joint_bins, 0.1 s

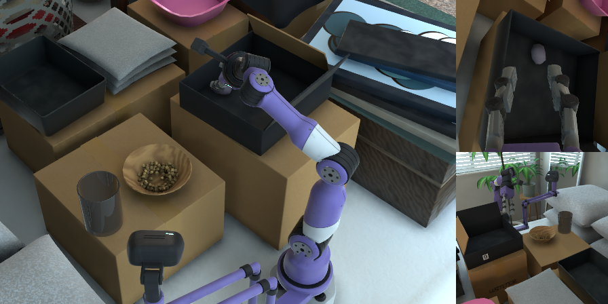R joints -17 -13 80 58 58 105, 321 -44 409, 69 -25 -67, 25 -79 55, 34. Camera -522 766 1383, 49 -49 -72, -69 -73 3

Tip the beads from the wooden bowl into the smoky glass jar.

115 120 140 131 124 118 107
